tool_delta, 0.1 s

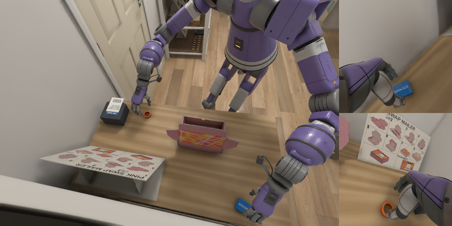R -210 746 503, 8 99 -8, -60 -2 -80, 59, tips 14 10 125, 21 84 126, 4 84 125, -13 84 122. L 236 762 46, -14 99 0, 50 7 87, 60, tips 15 -10 125, 21 -84 126, 4 -84 125, -12 -85 122. Base. Camera 828, -8 84 53, 100 10 0

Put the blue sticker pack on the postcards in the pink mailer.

R498499516500500501504t500497500i500502500m500502500r500502500 L502494514500500500501t500501500i500500500m500500500r500500500 B500500500
